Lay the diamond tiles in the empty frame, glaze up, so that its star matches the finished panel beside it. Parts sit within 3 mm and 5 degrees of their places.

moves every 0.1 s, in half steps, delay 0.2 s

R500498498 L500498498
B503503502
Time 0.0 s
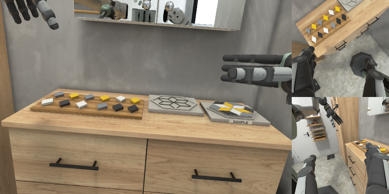C517 R546515352405507529529508595126t500425645i523574647m500574647r477574647e613513253 L439497380521591537574511433126t500576645i523426647m500426647r477426647e355441334

B510510508
B520520516
B529529523
R487500509 L487506509 B535537528
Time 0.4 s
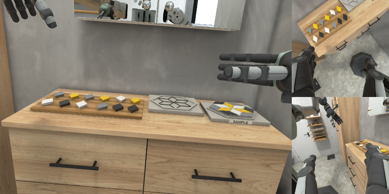C517 R542514357404506527527508596126t500425645i523574647m500574647r477574647e610513262 L434496383519590538575511435126t500576645i523426647m500426647r477426647e350441336

B539541532
L496500499 B541543534
B540543533
B537539530
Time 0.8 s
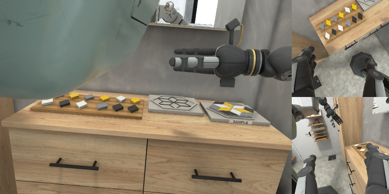C517 R517515383402507517518508598126t500425645i523574647m500574647r477574647e595513294 L407497399516591539581510443126t500576645i523426647m500426647r477426647e329442342

B532533526
B525525521
B515516513
B506506506
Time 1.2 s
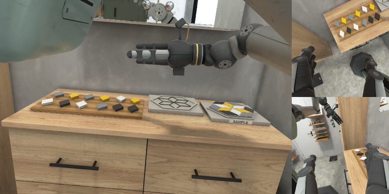C517 R494515403401507509510508599126t500425645i523574647m500574647r477574647e580513319 L383497409513591540586510449126t500576645i523426647m500426647r477426647e311441346

hold
hold
hold
hold
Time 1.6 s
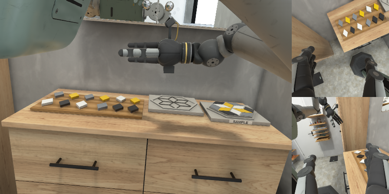C517 R493514403401507508509508599126t500425645i523574647m500574647r477574647e578513322 L382496408512590541586511450126t500576645i523426647m500426647r477426647e310441347

hold
hold
hold
hold
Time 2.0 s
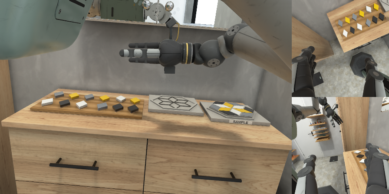C517 R492515404401507508509508599126t500425645i523574647m500574647r477574647e578513322 L381497410512591540586510450126t500576645i523426647m500426647r477426647e310441347

hold
hold
Ri500505498r500505498
Ri500514493r500514493
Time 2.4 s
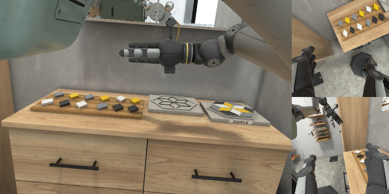C517 R493515404401507508509508599126t500425645i523574647m500574647r477574647e578513322 L382497409512591541586511450126t500576645i523426647m500426647r477426647e309441347

Ri500523487r500523487
hold
Ri500513491r500513491
Ri500510492r500510492
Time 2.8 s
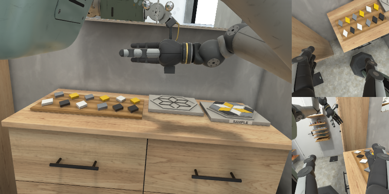C517 R493515404401507508509508599126t500425645i523593637m500574647r477593637e578513322 L382497409512591540586511450126t500576645i523426647m500426647r477426647e310441347

hold
hold
R496500505517500493500t500502500m500499500
R490500512536502486500t500505500m500495500
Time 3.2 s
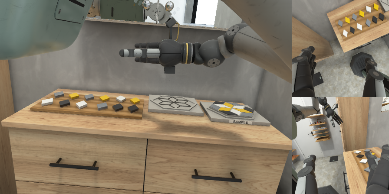C517 R493515404401507508509508599126t500424645i523602629m500574647r477602629e578513322 L382497409512591540586511450126t500576645i523426647m500426647r477426647e310441347

R487500517550500480500t500508500m500492500
R484502518560498474500t500510500m500490500
R482504524570496469500t500511500m500489500
R482506526575492464500t500509500m500489500
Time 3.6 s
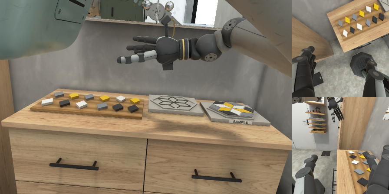C517 R491515407402516511508478597119t500430645i523603629m500567647r477603629e580511324 L382497409512591541586511450126t500576645i523426647m500426647r477426647e310441347

R482508526576488462500t500507499m500489499
R480510525577484460500t500506499m500489499
R480510525575482460500t500506500m500489500
R482510526571478459500t500507500m500489500
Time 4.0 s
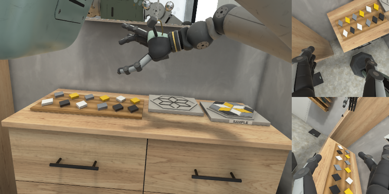C517 R486518414409536519484425564093t500441645i523603629m500552646r477603629e584503333 L382497409512591541586511450126t500576645i523426647m500426647r477426647e310441347

R482510526570474456500t500508500m500489500
R482512526568472454500t500509500m500488500
R480514523564468453500t500509500m500495500
R480514523562464452500t500509500m500495500
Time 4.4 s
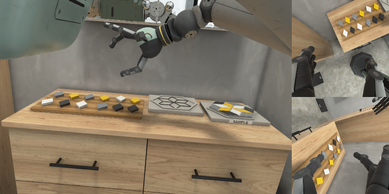C517 R482521421419553526449415513073t500449645i523603629m500540646r477603629e583500344 L382497409512591541586511450126t500576645i523426647m500426647r477426647e310441347

R482514524558462453500t500509500m500497500
R482516524557458450500t500509500
R480516523553454447500t500505500
R481516521552452447500t500502499i500499501m500494499r500499501e470476572
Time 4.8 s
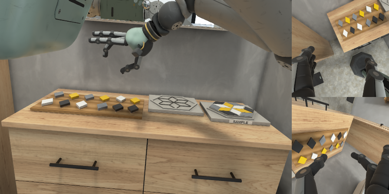C517 R478525427433567532427445460059t500458645i523603629m500535647r477603629e578500357 L382497409512591541586511450126t500576645i523426647m500426647r477426647e310441347

R481518521547450447500t500501500i500500501m500499500r500500501e481450571
R483520522543450446500t500504500e480436573
R483520522539446445500t500504500m500498500e473430575
R484520520535444446500t500501500m500502500e464426573
